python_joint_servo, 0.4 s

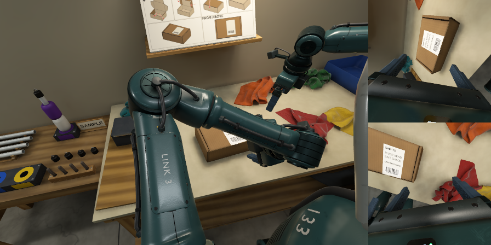R joints 128 36 -123 93 115 -75 13, 511 -191 205, 14 2 -99, 56 -82 6, 110. L joints 114 3 -103 123 64 -94 35, 394 -24 173, 74 5 -67, -67 -6 -74, 110. Torso joints 323. Base. Camera 83 212 600, 71 -9 -70, -20 -98 -7
right.servo_j([2.230, 0.622, -2.152, 1.625, 1.999, -1.302, 0.218])
right.gripper.move(0.110)
left.servo_j([1.989, 0.058, -1.803, 2.148, 1.113, -1.643, 0.619])
left.gripper.move(0.110)
torso.move(0.323)
base.move(0.000, 0.000, 0.000)

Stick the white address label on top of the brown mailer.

right.servo_j([2.204, 0.580, -2.143, 1.607, 1.995, -1.289, 0.244])
right.gripper.move(0.070)
left.servo_j([1.982, 0.103, -1.830, 2.174, 1.080, -1.625, 0.612])
left.gripper.move(0.070)
